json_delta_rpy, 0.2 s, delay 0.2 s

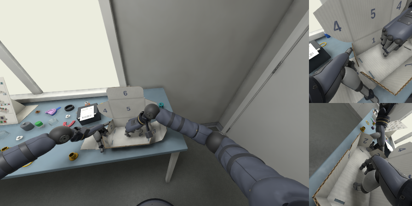R 479 73 18, 12 0 -99, 2 100 0, 30, tips 15 16 124, 15 77 125, 6 44 75, -10 40 66, -21 39 60. L 480 222 12, -12 -43 -89, -97 23 2, 96, tips 29 32 113, 27 -144 95, 6 -44 74, -10 -40 66, -20 -41 98. Base. Camera 132 -9 550, 76 -8 -65, -10 -99 0

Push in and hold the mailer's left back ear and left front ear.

{"right": {"grip": 0.42, "index": {"index_x": 0.6, "index_y": 1.1, "index_z": -0.2}}, "left": {"position": {"x": 0.4, "y": -6.6, "z": 4.3}, "rotation": {"roll": -6.3, "pitch": 1.2, "yaw": 2.0}, "index": {"index_x": -0.3, "index_y": 0.1, "index_z": 1.5}}}
